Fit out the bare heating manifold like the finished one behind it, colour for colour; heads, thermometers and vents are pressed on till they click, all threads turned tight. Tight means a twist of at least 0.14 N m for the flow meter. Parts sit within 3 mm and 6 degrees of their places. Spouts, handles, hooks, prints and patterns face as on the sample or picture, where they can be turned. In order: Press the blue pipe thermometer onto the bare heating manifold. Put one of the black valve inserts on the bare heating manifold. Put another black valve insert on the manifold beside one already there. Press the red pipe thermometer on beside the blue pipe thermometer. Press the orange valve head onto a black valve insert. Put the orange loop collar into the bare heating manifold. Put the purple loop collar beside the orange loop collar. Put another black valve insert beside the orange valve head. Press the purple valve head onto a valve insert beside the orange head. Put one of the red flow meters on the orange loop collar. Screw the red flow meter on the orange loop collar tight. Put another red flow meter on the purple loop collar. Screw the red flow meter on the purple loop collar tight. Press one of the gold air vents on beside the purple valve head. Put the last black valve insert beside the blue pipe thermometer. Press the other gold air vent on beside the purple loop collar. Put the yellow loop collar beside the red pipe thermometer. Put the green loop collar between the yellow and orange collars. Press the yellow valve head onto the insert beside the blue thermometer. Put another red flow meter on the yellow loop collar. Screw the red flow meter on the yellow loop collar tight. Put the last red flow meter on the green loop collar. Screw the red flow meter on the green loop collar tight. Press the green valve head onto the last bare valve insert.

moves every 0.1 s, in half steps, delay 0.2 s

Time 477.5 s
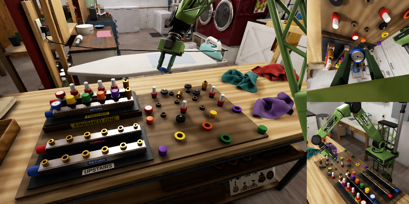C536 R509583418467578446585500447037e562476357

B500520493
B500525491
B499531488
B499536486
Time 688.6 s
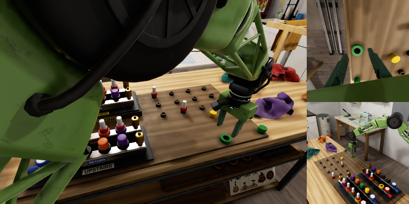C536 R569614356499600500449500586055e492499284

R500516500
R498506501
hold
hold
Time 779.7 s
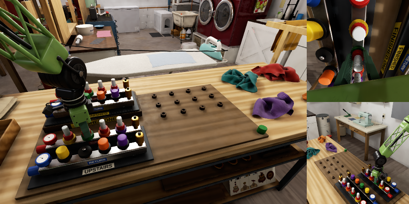C536 R440612350501600500461500592029e419461278

R503500501499582498500
R503500501500582500500
R503500501500572500500
R502500499499558498500
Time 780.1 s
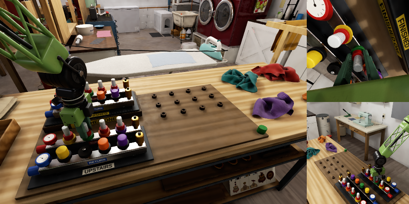C536 R440612350501600500514500599029e419461278

R502500499500538500500
R502500499500520500500
hold
hold
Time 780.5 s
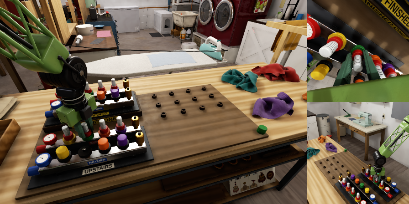C536 R440612350501600499547500588029e419461278

R501500502500504500510
hold
R500500500
hold
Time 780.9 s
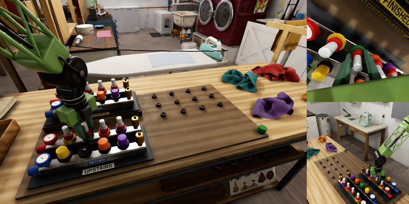C536 R440612350501600499548500588037e419461278

R500494500
R500470500
R500446500
R499438498
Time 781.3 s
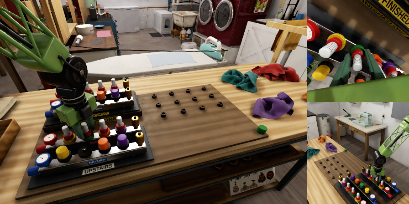C536 R440609350501600499549500587039e418460276

R500448500
R500456500
R501464502
R500464500
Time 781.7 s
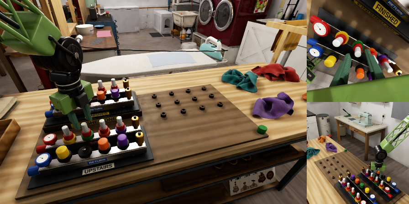C536 R440599350501600499549500587039e417457270

R500466500
R500478500
R500492500
hold
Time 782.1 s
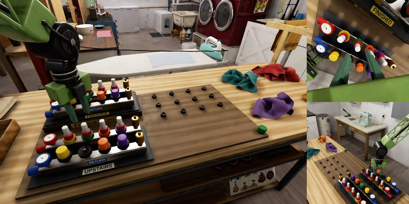C536 R440591350501600499549500587039e415454265

hold
B503497498
B512489492
B522479485
B526473481
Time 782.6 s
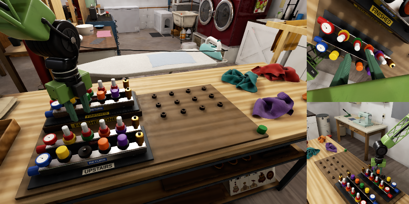C536 R442591350501600499549500587039e416454265

B523477484
B513489491
hold
hold
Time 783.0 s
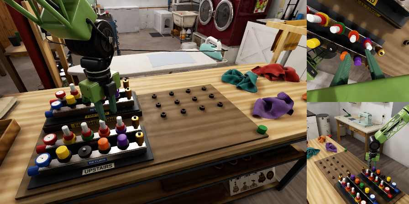C536 R464591351501600499554500584039e433454267

hold
hold
hold
hold
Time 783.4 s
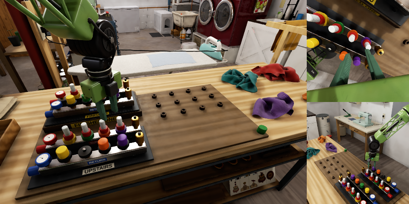C536 R463591351501600499554500584039e434454268

R525492503
R554486506500498500505
R583494507500496500500
R597508510500494500500
R609516512500492500500
